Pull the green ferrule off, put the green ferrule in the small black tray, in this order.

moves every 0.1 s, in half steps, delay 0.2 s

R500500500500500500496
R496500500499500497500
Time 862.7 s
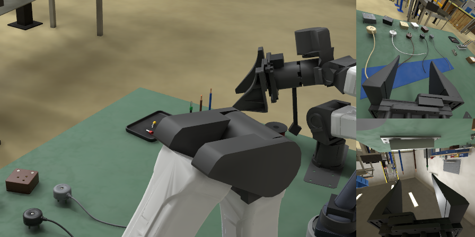C528 R541642553405523520483513402075 L469647397456538581586489551075

R488500498497500489492
R476494494493498478500
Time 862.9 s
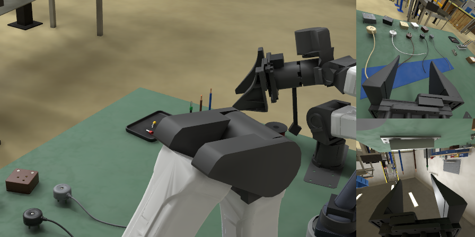C528 R541642553405523520483513402071 L469647397456538581586489551075

R466488492493498470491
R461484489492498462500
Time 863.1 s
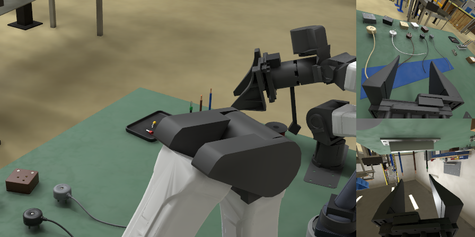C528 R539643553406528520483512402063 L469647397456538581586489551075

R459482488490496459491
R459478488488496458500
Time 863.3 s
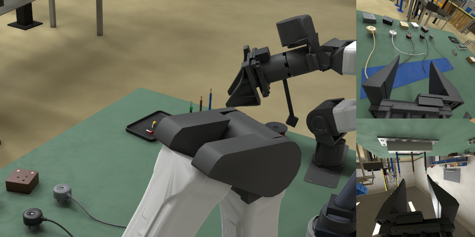C528 R536641552410538519484512402054 L469647397456538581586489551075

R459478488488496458491
R460482486488494458500
